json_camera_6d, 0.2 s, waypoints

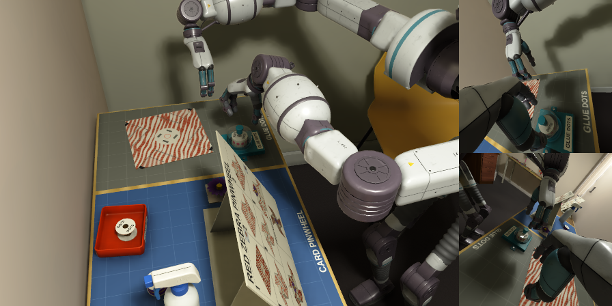R -87 -241 1498, 1 73 68, 23 66 -71, 64, tips 22 16 153, 30 101 154, 5 100 154. L 46 -127 1373, 4 73 68, 76 43 -50, 70, tips 21 -13 153, 30 -104 155, 6 -104 154. Base. Camera 986, -1 -74 -68
{"right": {"position": [-0.087, -0.241, 1.498], "rotation": [0.973, -0.161, 0.163, 0.229, 0.665, -0.711], "gripper": 0.064, "thumb": [0.022, 0.016, 0.153], "index": [0.030, 0.101, 0.154], "middle": [0.005, 0.100, 0.154]}, "left": {"position": [0.046, -0.127, 1.373], "rotation": [0.653, -0.536, 0.535, 0.756, 0.428, -0.495], "gripper": 0.070, "thumb": [0.021, -0.013, 0.153], "index": [0.030, -0.104, 0.155], "middle": [0.006, -0.104, 0.154]}, "base": [0.000, 0.000, 0.000]}

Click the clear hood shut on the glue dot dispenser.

{"right": {"position": [-0.086, -0.241, 1.497], "rotation": [0.973, -0.161, 0.163, 0.229, 0.665, -0.711], "gripper": 0.065, "thumb": [0.022, 0.016, 0.153], "index": [0.030, 0.102, 0.154], "middle": [0.006, 0.100, 0.154]}, "left": {"position": [0.061, -0.134, 1.346], "rotation": [0.654, -0.536, 0.535, 0.756, 0.426, -0.497], "gripper": 0.072, "thumb": [0.021, -0.012, 0.153], "index": [0.030, -0.104, 0.154], "middle": [0.006, -0.104, 0.154]}, "base": [0.000, 0.000, 0.000]}
